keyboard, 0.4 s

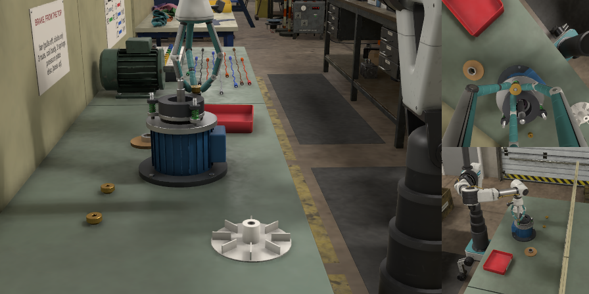R -58 285 1251, 0 100 0, 30 0 -95, 22, tips 0 -17 198, 12 13 199, -17 4 199. Base. Camera 466, 0 32 95, 100 1 0

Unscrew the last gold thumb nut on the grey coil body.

> f1 q9 x15 index 2 -2 0 middle 1 3 0
